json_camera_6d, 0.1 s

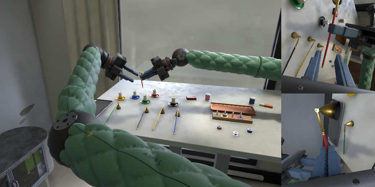R 11 -81 991, -88 44 16, 46 75 47, 3. L -34 -78 928, 81 43 41, 57 -74 -36, 28. Camera 457, -1 -93 -36
{"right": {"position": [0.011, -0.081, 0.991], "rotation": [-0.089, -0.489, 0.868, 0.461, 0.752, 0.471], "gripper": 0.003}, "left": {"position": [-0.034, -0.078, 0.928], "rotation": [-0.148, -0.528, 0.837, 0.573, -0.735, -0.362], "gripper": 0.028}}

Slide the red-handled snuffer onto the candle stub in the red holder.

{"right": {"position": [0.010, -0.081, 0.991], "rotation": [-0.089, -0.489, 0.868, 0.461, 0.752, 0.471], "gripper": 0.000}, "left": {"position": [-0.017, -0.066, 0.938], "rotation": [-0.149, -0.527, 0.837, 0.573, -0.735, -0.361], "gripper": 0.028}}
